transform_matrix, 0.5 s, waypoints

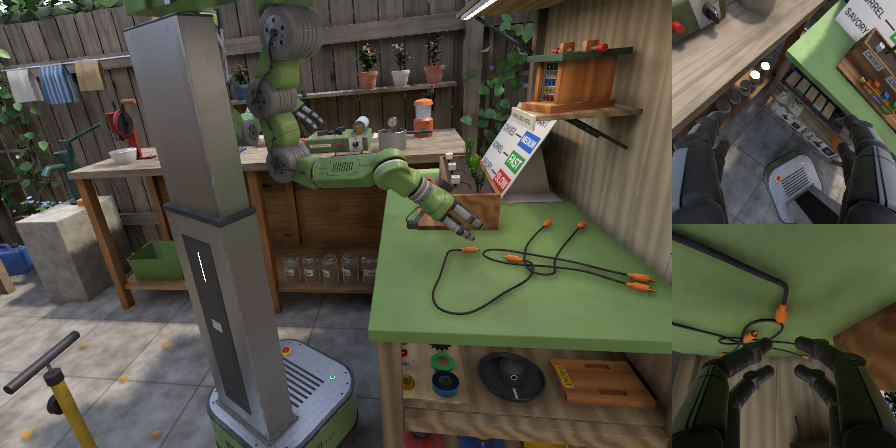R 225 -587 68, 49 -59 -64, 76 64 0, 24, tips 18 -20 147, 18 20 147, -18 20 146, -18 -20 146. L 551 223 228, 37 -47 -80, -39 -86 32, 126, tips 18 74 147, 18 -74 147, -18 -74 147, -18 74 147. Base. Camera -602 -886 451, 69 61 -38, 63 -77 -9
right matrix: -0.416 0.765 0.492 0.225 0.489 0.645 -0.588 -0.587 -0.767 -0.004 -0.642 0.068; gripper: 0.024; thumb: 0.018 -0.020 0.147; index: 0.018 0.020 0.147; middle: -0.018 0.020 0.146; ring: -0.018 -0.020 0.146
left matrix: 0.845 -0.387 0.370 0.551 -0.192 -0.864 -0.465 0.223 0.499 0.322 -0.804 0.228; gripper: 0.126; thumb: 0.018 0.074 0.147; index: 0.018 -0.074 0.147; middle: -0.018 -0.074 0.147; ring: -0.018 0.074 0.147
base: 0.000 0.000 0.000

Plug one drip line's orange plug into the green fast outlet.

right matrix: -0.410 0.767 0.494 0.226 0.492 0.641 -0.589 -0.587 -0.768 0.002 -0.640 0.021; middle: -0.018 0.020 0.147
left matrix: 0.846 -0.386 0.369 0.551 -0.192 -0.864 -0.465 0.224 0.498 0.323 -0.805 0.228
